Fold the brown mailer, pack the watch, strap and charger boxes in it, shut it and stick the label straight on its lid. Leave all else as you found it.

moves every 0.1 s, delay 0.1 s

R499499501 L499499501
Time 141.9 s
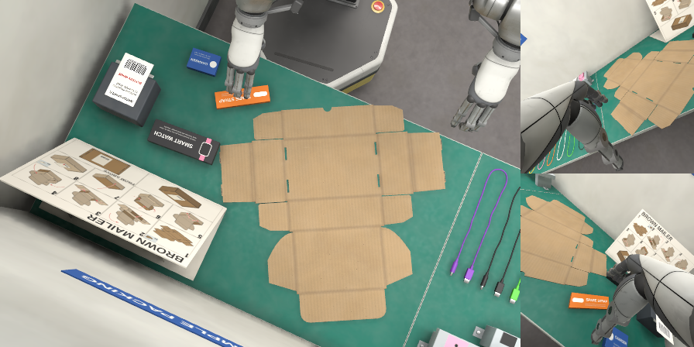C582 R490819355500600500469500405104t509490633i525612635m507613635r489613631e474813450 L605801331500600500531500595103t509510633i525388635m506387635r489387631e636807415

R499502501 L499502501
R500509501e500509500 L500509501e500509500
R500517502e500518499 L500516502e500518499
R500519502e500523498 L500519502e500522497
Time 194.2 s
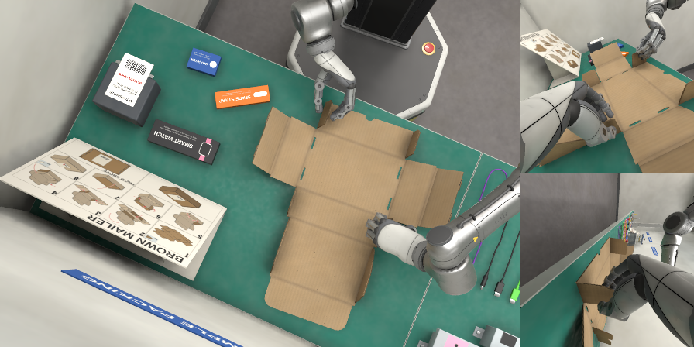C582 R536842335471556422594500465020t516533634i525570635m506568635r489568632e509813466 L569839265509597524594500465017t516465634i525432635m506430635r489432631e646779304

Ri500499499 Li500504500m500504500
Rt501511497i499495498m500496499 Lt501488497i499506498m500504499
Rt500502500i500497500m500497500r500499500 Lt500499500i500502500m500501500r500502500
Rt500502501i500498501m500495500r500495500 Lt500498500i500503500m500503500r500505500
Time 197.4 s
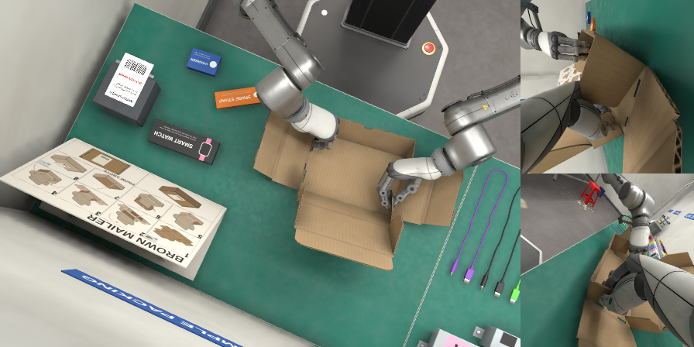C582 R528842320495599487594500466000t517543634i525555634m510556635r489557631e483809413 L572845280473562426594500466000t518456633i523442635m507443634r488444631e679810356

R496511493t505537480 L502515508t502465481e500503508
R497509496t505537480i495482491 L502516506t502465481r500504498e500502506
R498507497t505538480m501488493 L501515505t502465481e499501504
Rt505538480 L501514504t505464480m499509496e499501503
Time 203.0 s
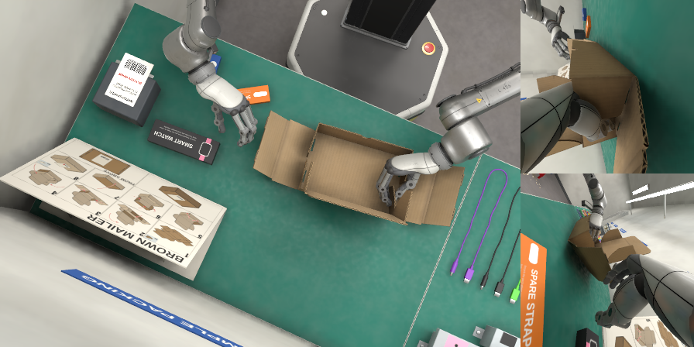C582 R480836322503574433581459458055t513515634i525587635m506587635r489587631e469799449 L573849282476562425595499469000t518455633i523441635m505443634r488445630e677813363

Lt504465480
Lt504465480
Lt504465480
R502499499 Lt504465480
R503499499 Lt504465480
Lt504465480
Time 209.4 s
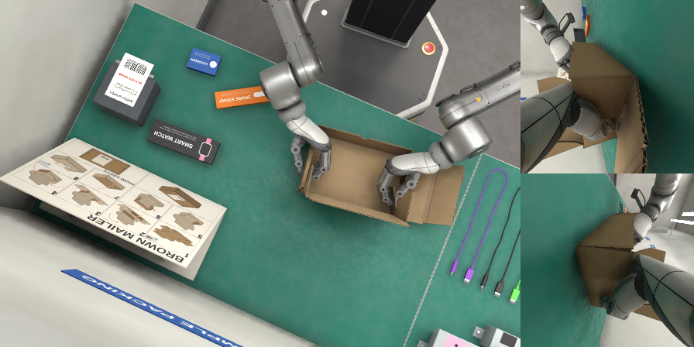C582 R521845298478558422596497471004t517542631i523561632m507563633r489566631e499818429 L573849282477561424596499470000t518455633i523441635m505443634r488445630e676813363

R505527501500499505500t503530485 Lt504465480
R504527501499499505500t503530485 Lt504465480
Rt503530485i499489495 Lt504465480
R500501498500500500500t503529486i499490496 L500502498500500500500t504465480
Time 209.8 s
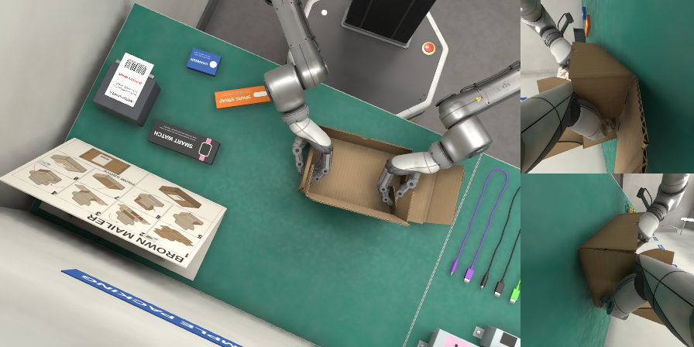C582 R522847299475561425596503471004t517540632i523560632m507561632r489566631e502818427 L574849282477561424596499470000t518455633i523441635m505443634r488445630e676813363

Rt503529486 Lt504465480
Rt504532485i499486495m499493498r500498500 Lt504465480
Rt503531486i499484494r500496500 Lt504465480
Rt503531485 Lt504465480
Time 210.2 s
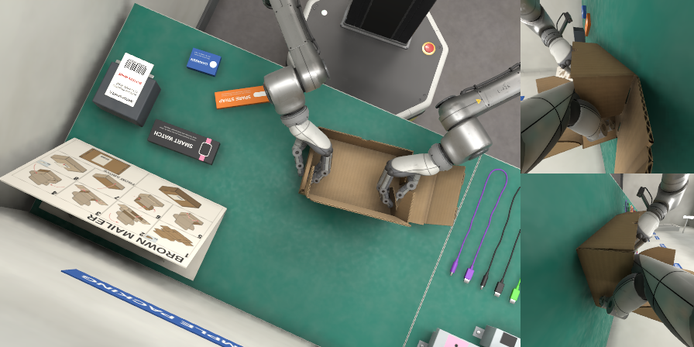C582 R522847298475563426595503470004t517542632i524562633m506562633r489565631e501819426 L574849281478562425596498471000t518454632i523440635m505443634r488445630e676813363

R501502501t503529486i498485494 L500502501t504466481
R501503501t503527487i497487494m500493497r500495498 Lt503472486i498519491m500508496r500503499
R502509501496499504500t503528487i497486494r500494498 L502501500500500501500t501489496i500508498m500503499r500501500
R504516501494499508500t503531484i497484493m500492496 L505500500500499501500t500501500i500499500m500499500r500499500
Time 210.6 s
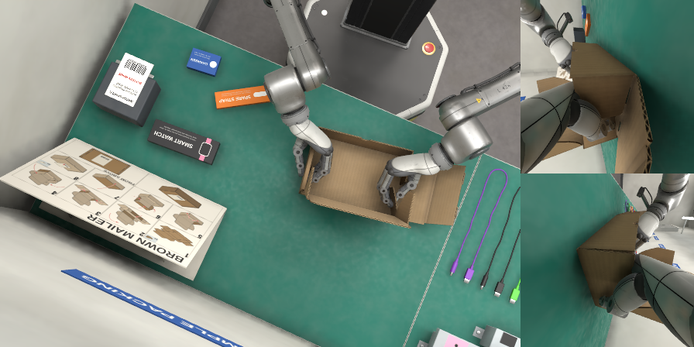C582 R522847298475562425595503470004t517542632i524561633m506562633r489562631e502819426 L574849282478562425596499471000t518454633i523440636m506443634r488445630e676813364

R503513500496500510500t504533483r500494498 L508499498499499502500
R501509499497502509500t504534482m500493497 L508498497499499502500r500499499
R500508499497502506500t504535482r500497499 L506497499t500500499i500499500m500500499
Rt504535481 L504493504t500502500i500497500m500498500r500498499
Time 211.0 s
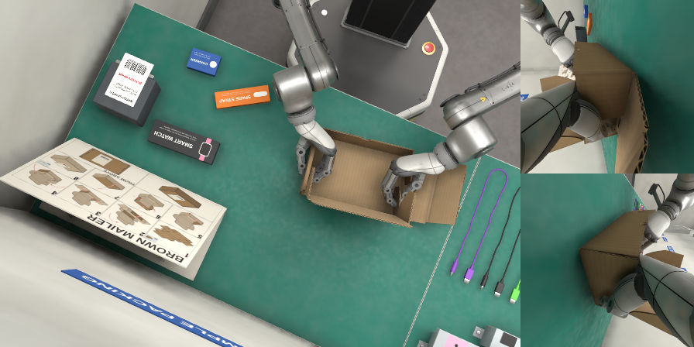C582 R523847298468558425594513469004t517541633i524561633m506561633r489560631e506820426 L576848281478561424596500472001t517457633i523439636m506441635r488442631e678812364

Rt504535481r500498499 L504487512t499506500i500494500m500493500r500494500
Rt504535481 L505481518500500500500t499505501i500498500m500496501r500494500
Rt504535481 L508476521501500500500t499506501i501496500m500495501r500492501
Rt504535482 L512473519503499501500i501498500m501498500r500496501
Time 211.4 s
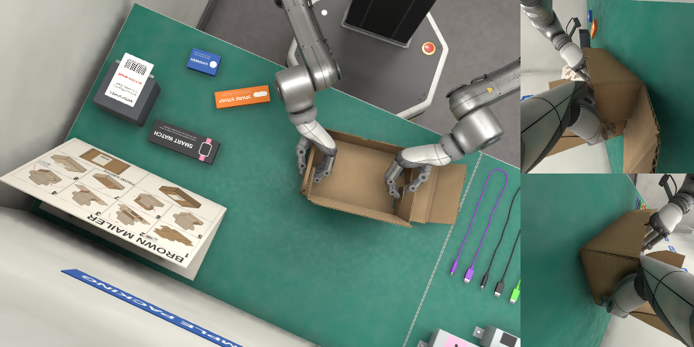C582 R523847298467557425594513469004t517541633i524561633m507561633r489560631e507820426 L579842287478561424596500472011t517462633i523435636m506436635r488436630e681812367

Rt504534482r500497499 L519470513506499503500t499506501i501495500m501494500r500494501
Rt504535481 L528468506509499504500t500502501i501499500m501498500r500499500e533479494
Rt504535481 L535466499512498505500t499504500i500497500m500496500r501496500
Rt504535481r500498499 L538466496514498506500t500501500i500499500m500499500r501499500
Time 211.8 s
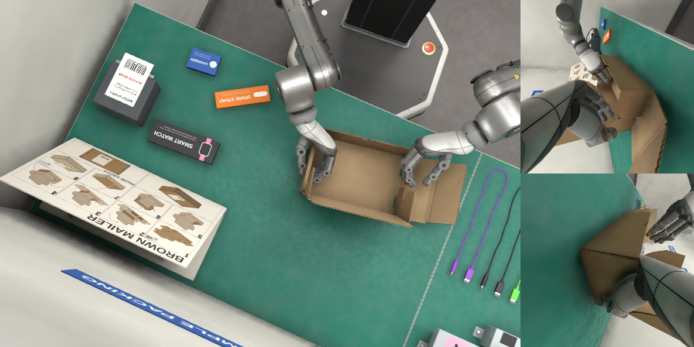C582 R523847298467557425594513469004t517541633i524561633m507561633r489560631e507820426 L588829291476567430596507474019t516467635i525431636m507431635r488431631e691807368

Rt504535481 L540468493515498507500t499504500i500496500m500496500r500496500
Rt504535481 L541472491514497508500t500501500i500499500m500499500r500499500
Rt504535481r500497499 L542486487511497510500t499504500i500496500m500496500r500496500e542451495
Rt504535481 L541502484508497511500t500501500i500499500m500499500r500499500e536452498
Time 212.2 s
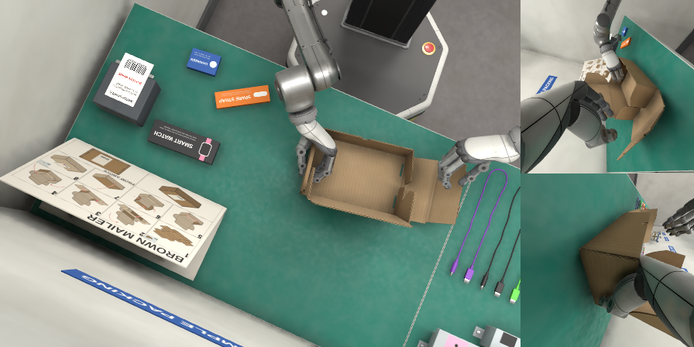C582 R523847298467557425594513469004t517541633i524561633m507561633r489560631e507820426 L604817289471577444596521480025t515470634i525428636m507428635r489428631e710789362

Rt504535481 L537516482504497511500t499504500i500496500m500496500r500496500e529455495
Rt504535481r500498499 L531522482502497510500t499506500i500494500m500494500r500494500e522455485
Rt504535481 L527529483501496507500t500502500i500498500m500498500r500498500e512466481
Rt504535481 L523535484501496504500t499504500i500497500m500497500r500497500e500497495
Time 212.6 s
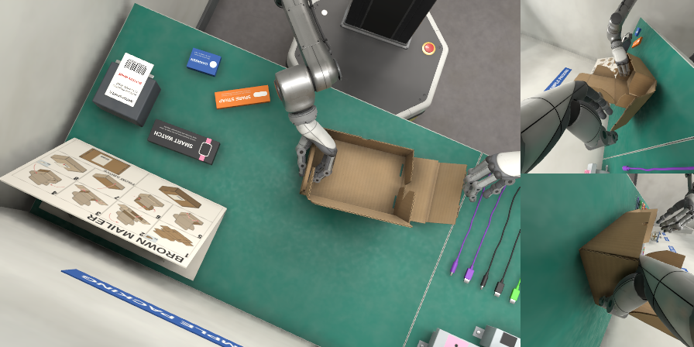C582 R523847298467557425594513469004t517541633i524561633m507561633r489560631e507820426 L618824282462576447592537486036t514475634i525423636m507423635r489423631e722770359

Rt504535481 L516535488501497502500t499506500i500495500m500495500r500495500
Rt504535481r500497499 L509527494501498501500t499509500i500491500m500491500r500491500
Rt504535481 L505516497500499500500t499508500i500492500m500492500r500492500
Rt504535481
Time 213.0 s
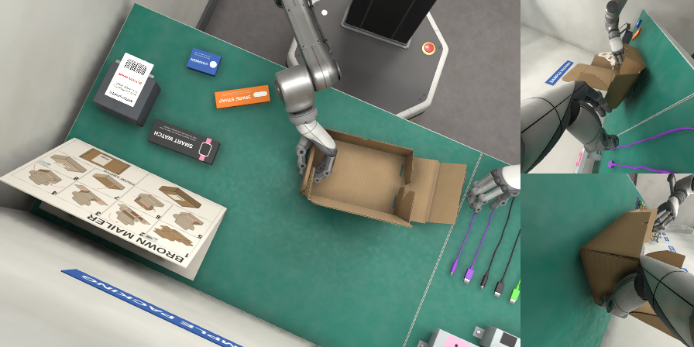C582 R523847297467557425594513469004t517541633i524561633m507561633r489560631e507820426 L624836277461575446591540490049t513482634i525416636m507416635r489416631e720774360

Rt504535481r500498499
Rt504535481
Rt504535481
Rt504535481
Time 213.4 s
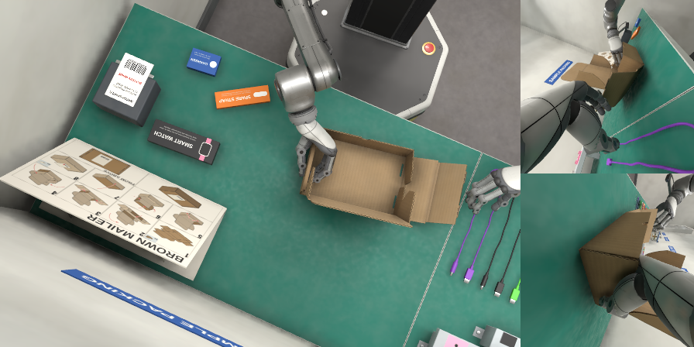C582 R523847297467557425594513469004t517541633i524561633m507561633r489560631e507820426 L624837277462575446591540490055t513485634i525413636m507413635r489413631e719776361

Rt504535481r500497499
Rt504535481 L498500500
Rt504535481
Rt504535481r500498499
Rt504535481
Rt504535481
Rt504535481 L498500501
Rt504535481r500497499 L493501503500499500500
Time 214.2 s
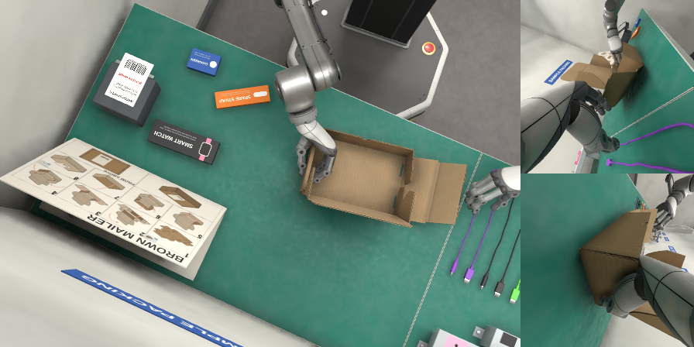C582 R523847297467557425594513469004t517541633i524561633m507561633r489560631e507820426 L624837277462575446591539490055t513485634i525413636m507413635r489413631e719776360

Rt504535481 L486502506500499501500
Rt504535481 L476498509501499504500e497501493
Rt504535481r500498499 L469493511501499507500e495506495
Rt504535481 L467486511501500510500e492512500
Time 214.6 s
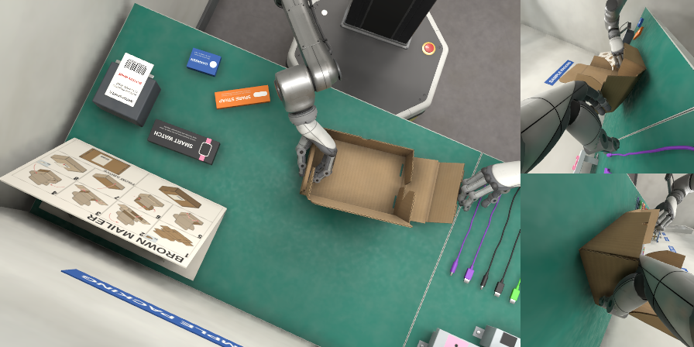C582 R523847297467557425594514469004t517541633i524561633m507561633r488560631e507820426 L617837279460574446590543492055t513485634i525413636m507413635r489413631e719776359

Rt504535481 L467482509501501511500
Rt504535481 L465481508500502510500
Rt504535481r500497499 L463483508500503508500e487515495
Rt504535481 L463488509500503506500e482523501
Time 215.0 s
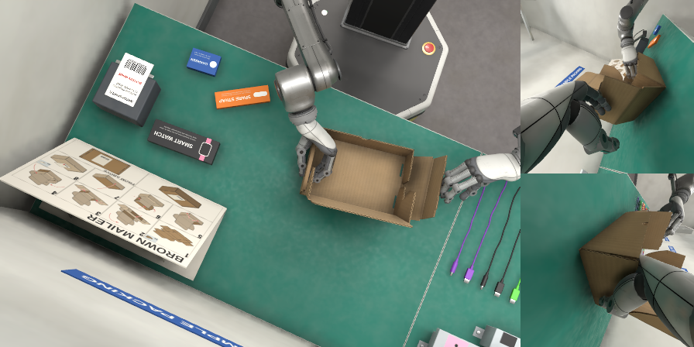C582 R523847297467557425594513469004t517541633i524561633m507561633r488560631e507820426 L603831283449568447583555491055t513485634i525414636m507413635r489413631e715781358

Rt504535481 L465493508499503505500e476533510
Rt504535481r500498499 L466497508499502505500e474532510
Rt504535481 L468500507498502505500e478523502
Rt504535481 L471505506498502505500i501497500e481516497
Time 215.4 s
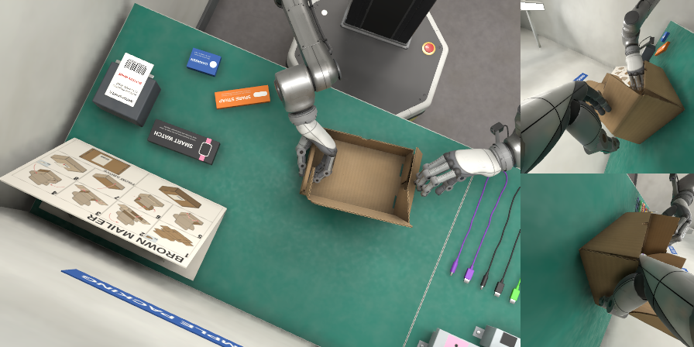C582 R523847298467557425594514469004t517541633i524561633m507561633r488560631e507820426 L589828287442564449578561487054t513485634i524417635m507413635r489413631e706792360

Rt504535481 L474510504498502505500i501495500e481517498
Rt504535481 L476511503498501503500e480516499
Rt504535481 L478512502497501500500t500499500i502495500m500501500r500501500e482514499
Rt504535481 L484510501496501495500e487508496
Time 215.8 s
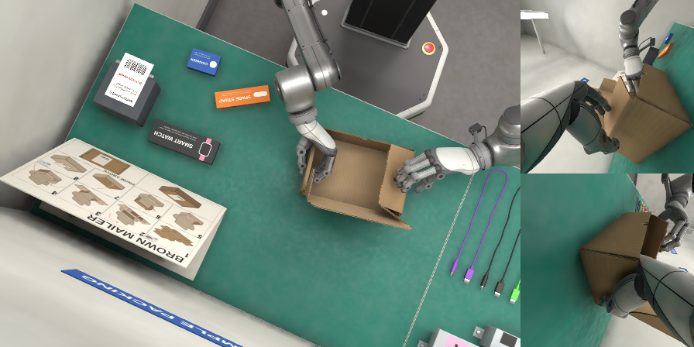C582 R523847297467557425594513469004t517541633i524561633m507561633r488560631e507820426 L579831288437558448574565484055t513485634i524414635m507413635r489413631e698799360

Rt504535481 L490507500495501490500e487511504
Rt504535482 L493504499494501486500i500499500e479520516
Rt504535481 L494505498493500483500t500495499i499503500m500501500e470526524
Rt504535481 L495507497493498483500t501485498i499508500m500504500r500505500
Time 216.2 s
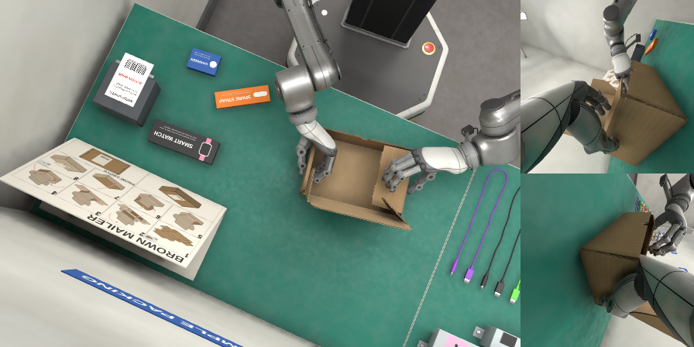C582 R523847297467557425594513469004t517541633i524561633m507561633r488560631e507820426 L575834288445563445582552478055t513485634i525411635m507414635r489414631e692804362

Rt504535481 L496507496493498484500t502475495i499514499m500507499
Rt504535481 L496507495492498485500t503465491i499520497m500509498
R499507499t504535481 L496508494492499487500t502470492i499515497r500501500
Rt504535481r500497499 L495508495493499488500t502472493i500512498m500507499r500501500
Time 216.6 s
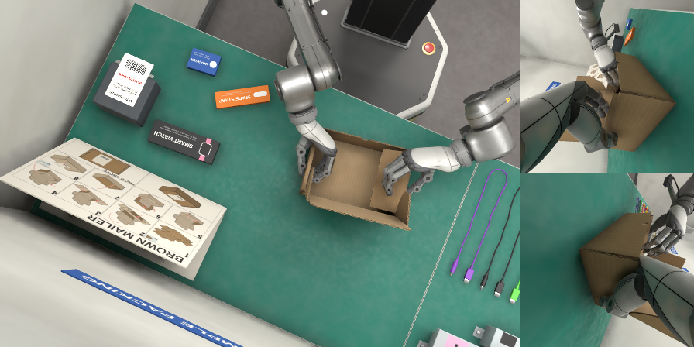C582 R522847298466557425594514468004t517541633i524560633m507560633r488559631e507820426 L575836286461566436592530475034t515474633i524425634m507423634r489418631e681812369

Rt504535481 L493509495493499489500t500482496i500504500m500503500r500505500
Rt504535481 L493511494493499491500t501483496i500505499
Rt504535481r501499500 L495512494494499494500t500488497i500501500m500499501
Rt504535481 L497511494495500496500t501479494i500505499m500501500
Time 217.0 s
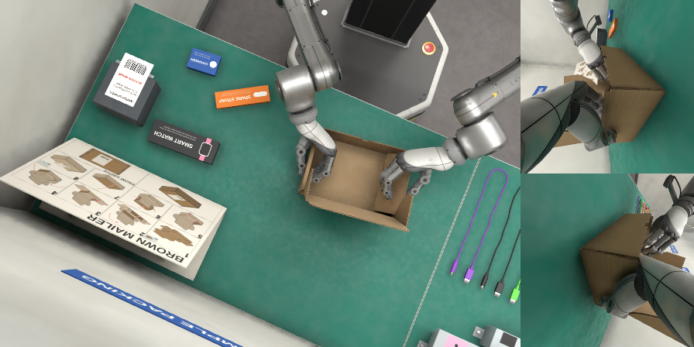C582 R522847298466557426594514468004t517540633i524560633m507560633r488559631e508820426 L575839284471564429596515474026t515470632i524430633m507427633r489423631e675815371

Rt504535481 L498510494496500497500t502475492i500506499m500503499
Rt504535481r500500499 L499510494496500498500t503469488i499511497m500505498
Rt504535481 L499510495497500499500t502470488i499510497
Rt504535481r500499499 L499510495497500499500t503468487i499514496m500508499r500503500
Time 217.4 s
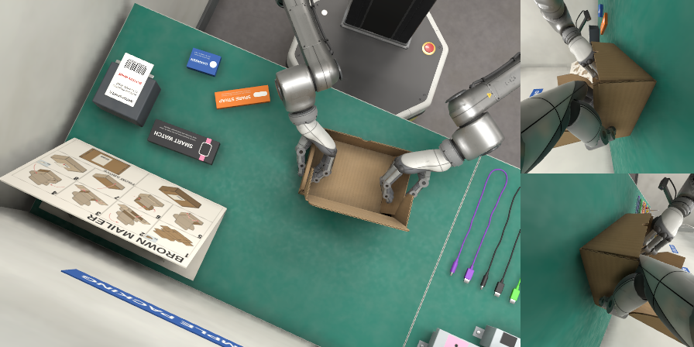C582 R522847298466557426594514468004t517540633i524560633m507560633r489559631e508820426 L576841282474560424596509474017t516464631i524432633m507430632r489423631e673816372

Rt504535481r500497499 L499510495t503469487i499515495r500506500
Rt504535481 L499511495499500499500t503470487r500506500
Rt504535481 L499512494499500499500t503471487
Rt504535481 L500512494t503471487
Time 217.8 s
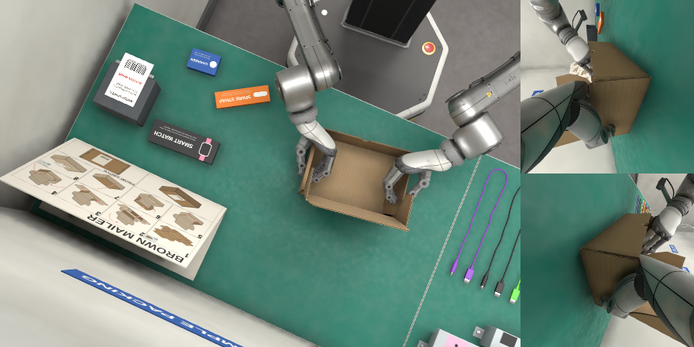C582 R522847298466557426594514468004t517540633i524560633m507560633r489559630e508820426 L577841282474558422596508474011t517461630i525432633m507434632r489429631e674816373

Rt504535481r500497499 L500511494t502472488
Rt504535481 L500511494500500500500t503470486i498517495m499506498r500501500
Rt504535481 Lt503471486r500503500
Rt504535481r500498499 L499510495500499499500t503471486
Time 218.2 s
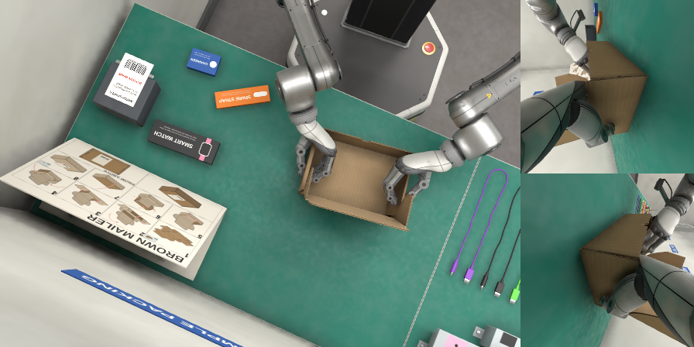C582 R522847298465557426593514467004t517540633i524560633m507560633r489559630e508820426 L577842281474556422596508473008t517459630i525434633m506435632r489430631e675815372

Rt504535481 Lt503471487
Rt504535481 Lt503471487
Rt504535481 Lt503471487
Rt504535481 Lt503471486
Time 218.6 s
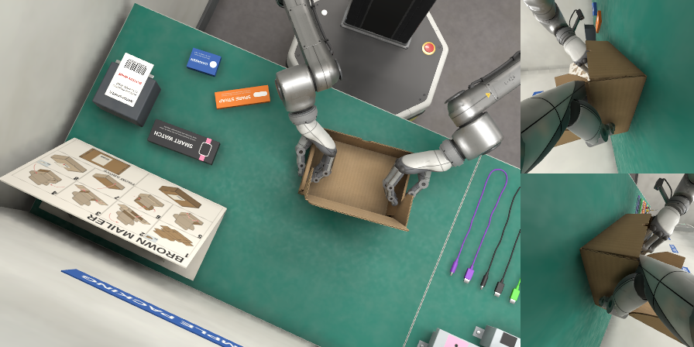C582 R522847298465557426593514467004t517540633i524560633m507560633r489559630e508820426 L577842281474556421596507474007t517458631i525435633m506435632r489433631e674816373

Rt504535481 L499510495t503471486
Rt504535481 L499512496501501499500t503472486
Rt504535481 L498516497t503472486
Rt504535481 L498521498501502498500t503471486
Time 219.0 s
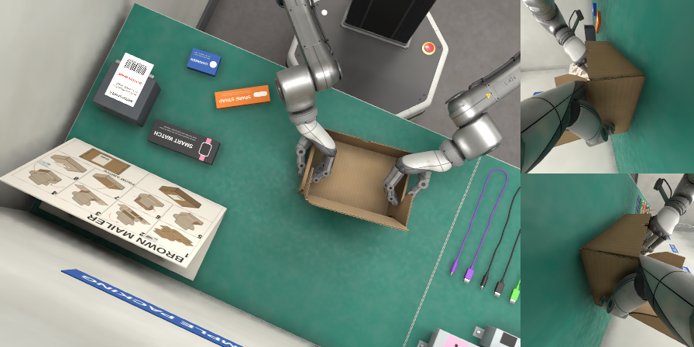C582 R522847298465557426593514467004t517540633i524560633m507560633r489559630e508820426 L577842281474556421596507473007t517458631i525435633m506435632r489433631e675815373

Rt504535481 L498524500501502497500t503472486
Rt504535481 L497524501500501495500t503471486
Rt504535481 L497527502500501495500t503471486i499510496
Rt504535481 L497528502498502495500t503471485e491505507
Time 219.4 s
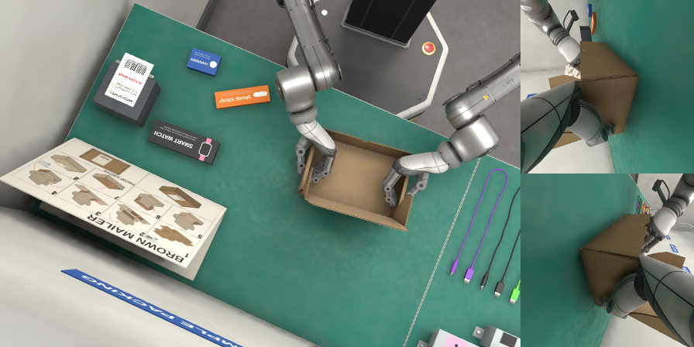C582 R522847298465557426593514467004t517540633i524560633m507560633r489559630e509820426 L576845281476558422596503473004t517459631i524440632m506438631r489433631e674815371

Rt504535481 L497527502497502496500t503470485e492505508
Rt504536481 L497527502496502497500t503470485
Rt504536481 Lt503469485
R499502497500500500500t504536481 L499502497500500500500t503469484
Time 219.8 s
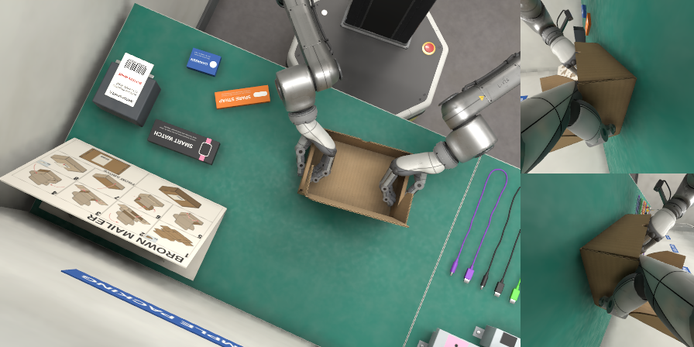C582 R522847298465557426593514467004t517540633i524560633m507560633r489558630e508820426 L576847281479561423596497472004t517461632i524441631m506439631r489433631e671816371

Rt504536481 Lt503468484
Rt504535481 Lt504466483i498514495m500506499r500502500
Rt504535481 Lt504467484r500505500
Rt504535481 Lt504468484i498515494
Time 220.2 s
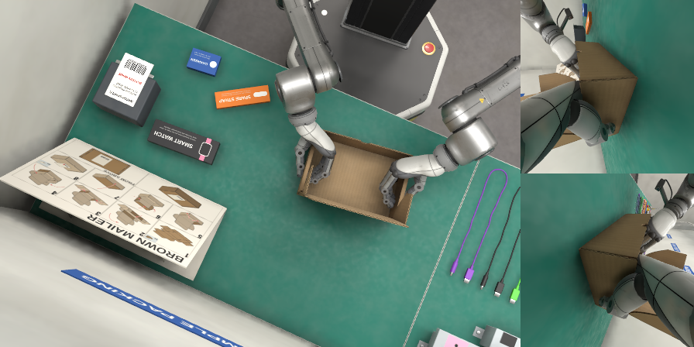C582 R522847297465558427593514467004t517540633i524560633m507560633r489558630e509820425 L576847280480563425596498472003t517459632i524439632m506438632r489434631e671816370

R500502501499499499500t502522491i499490496m500496498 L499502501t502479491i499509496m500504498r500501500
R500500501498498495500t500504499i500498500m500499500r500499500 L499501501498501502500t500496498i500501499m500500499r500497500
R499499501497497491500t500499500i500501500m500501500r500501500 L499499501499502503500t500500499i500499500m500499500r500496500
R498498501496496490500 L500498501t500500499i500499500m500499500r500496500
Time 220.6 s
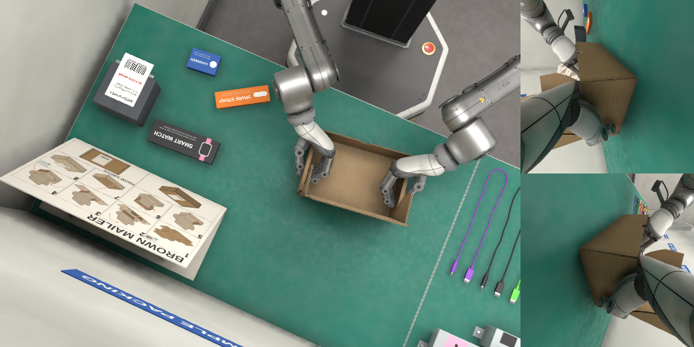C582 R522847297468559426594510467006t517538633i524560633m507560633r489559630e507820426 L576847281479562425596499472006t517461632i525439632m506438632r489435631e671816370

R498497502497496491500t500501499i500502500m500502500r500502500 L501497502498502502500t500499499i500498500m500498500
R499495506t500501499 L502495505t500499500m500498500r500498500
R502490511t500499499i500504500m500504500r500504500 L503491510t500502500i500496500m500496500r500496500
R505483518t499492500i500510501m500509501r500510500 L505484516t499509501i500490502m500493502r500494500
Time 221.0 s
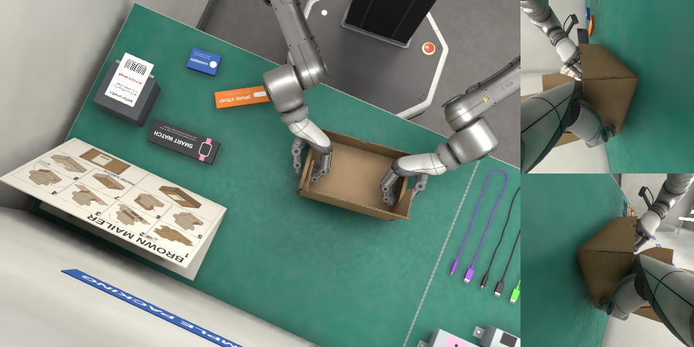C582 R522845298476560424595501470010t516537633i524562633m507562633r489561630e501818428 L576845281476561424595500470009t517462632i525437633m506436632r489432631e674815370

R506477523499500499500t499494500i501507501m500505501r500508501 L507478520501501501500i500492502r500496500
R505474526501502499500t499493501i501509501m500507501r500509501e509501518 L508477521502501502500t499507502i500494502m500495502r500497500
R503473525505505498500i501506501m500505501r500506501 L507479516504501503500t500502501i500499501r500501500
R498473523509509496500t499495501i500508501m500507501r500507500 L508484509508502506500t500497501m501499501
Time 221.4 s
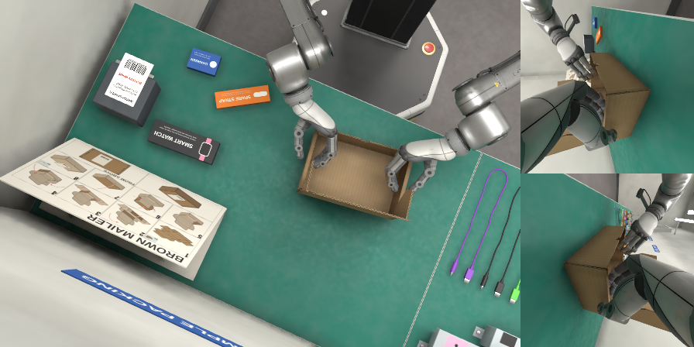C582 R524836307475560424595500469026t515529633i525573634m507570634r489571631e502818435 L579837289474562426595502469026t515471633i525428635m506429634r489426631e678814374

R489477520511512494500i500504501r500504500 L508488503512503509500t500500501i500499501m501499501r500501500e522487485
R477481516511513492500t499495500i500505500m500505500r500505500 L508490499514503511500t500498500i500502500m500502500r500503500e525483481
R465486512510513491500t500497500m500503500r500502500 L508491498514503512500t501496500i500505500m500505500r500505500e527480477
R455488510509514490500t499495500i500505500m500505500r500505500 L508490498514503512500t500494499i500504499m500501500e529476474
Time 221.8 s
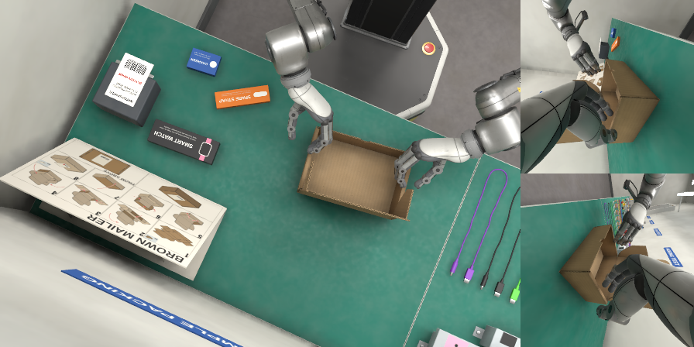C582 R518827316471573438589496454038t514524634i525579635m507577635r489578631e507819437 L582832291464569438593520468024t515469634i525428636m506429635r489429631e686809369

R449490508509514489500t500498500i500502500m500503500r500503500 L508491498515504512500t501485496i499508498m500503499r500504500e527475474
R447490508509514488500t499495500i500505500m500505500r500505500 L508492498515504512500t500500501i500502500m500502500e524474474
R447491508509514488500t500497500i500503500m500503500r500502500 L507493497514504512500t500500501i500502501m500504500r500504500
R448491508508515488500t499494500i500505500m500505500r500505500e480493493 L506496497514504512500t499503502i501501501m500504501
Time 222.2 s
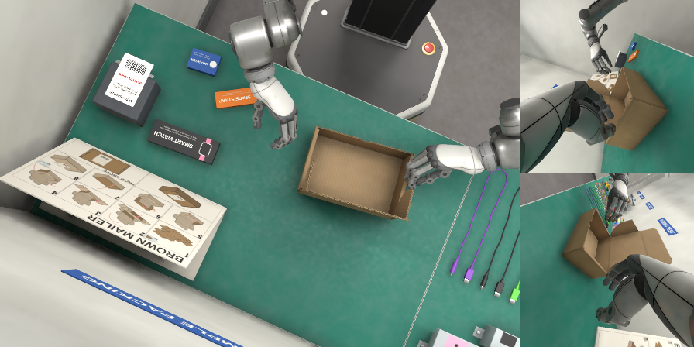C582 R497824320473584453577489437047t514520634i525584635m507582635r489583631e500817435 L584829290449573455586541470011t517461633i524434635m506433635r489434631e697799359

R448491507508515489500t500498500i500502500m500502500r500502500e480492491 L504499497513504512500t500497500i500504500m500504500r500504500
R447491508508514489500t499495500i500505500m500505500r500505500e479491490 L500502498513505513500i500502500m500501500
R447492508509514489500t500498500i500502500m500502500r500502500e477490490 L497504498512506514500t501488496i499507498m500503498r500504500
R450493507508514489500t499495500i500505500m500505500r500505500e478490489 L495505498511507515500t500499500i500502500m500502500r500502500
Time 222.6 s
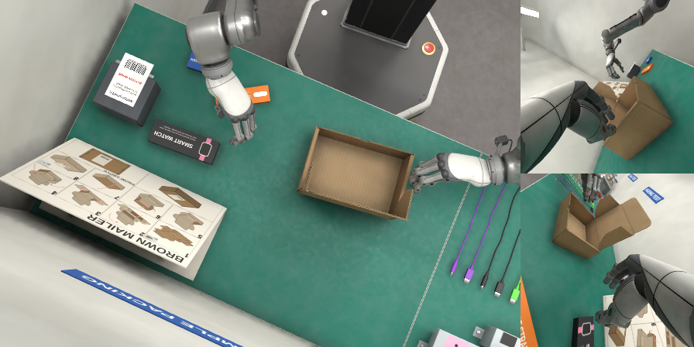C582 R476820324481593468560486422056t513515634i525589635m507587635r489587631e491814433 L585829289434570472575560474007t517460634i525437635m506437635r489438632e700795353

R455496505507515490500t500498500i500502500m500502500r500502500e483492489 L495507499510506514500t500499501i500504500m500504500r500505500
R466501502506517491500t499495500i500505500m500505500r500505500e493497488 L496508499508505511500m500503501r500505500
R476506498505518493500t499495500i500504500m500505500r500505500e503501488 L498508500506503507500t500498501i500504500m500504500
R485510495504519495500i500503500e511505487 L500508500t501496500i500504500m500504500
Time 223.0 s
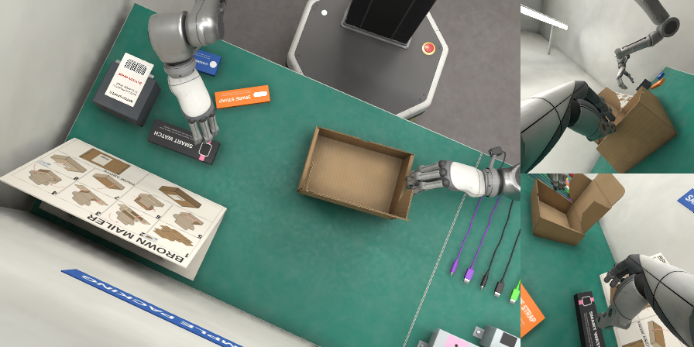C582 R460820326490598481539486409065t512511634i525593635m507591635r489591631e484811429 L583831289421560486562575477000t517458634i525442635m506441635r489444632e690802354

R490513494504519497500i500500501e516507487 L500508501t501494498i500502499m500501499
R492515493503519497500i500499500 L500508501500500500500t502482493i498509496m500505498
R492514493503518497500 L500507501t502483493r500503500
R492515493503519497500 L500507501t501491497i499507498m500502500
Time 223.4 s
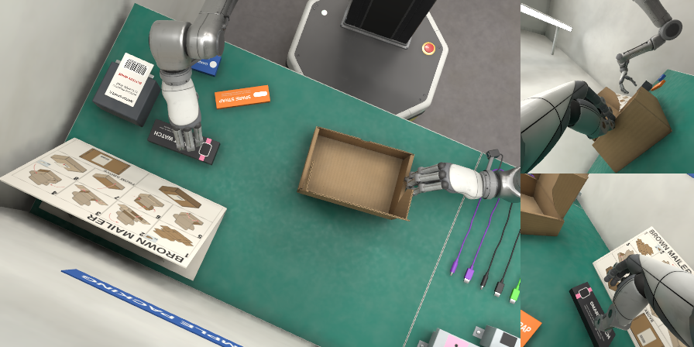C582 R455826323492599488513489401070t512508634i525594636m507594635r489594631e489813424 L582834289420559488560577479000t518452633i525442635m507444634r489445632e687804354

R492515492503519497500 L500507501t500497499i500506498
R491516492503519496500 Lt500498499m500501500
R490515492503519496500
R491514492503519497500 Lt500497499
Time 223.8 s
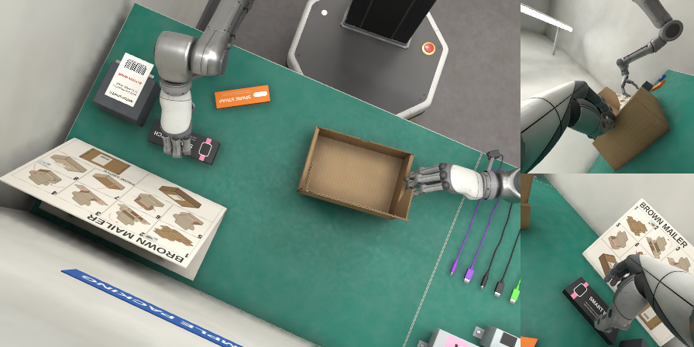C582 R451832321497600495485494401070t512508634i525594635m507594635r489594631e495815418 L583834288420558488559578479000t518451633i526439636m507444635r489448632e687804354

R493512493503516498500 L498506502t500497499i498508498
R495509495502511498500 Lt500497499
R497505498501507499500 Lt500497499
R498502500 Lt499500500i499507498m499500500
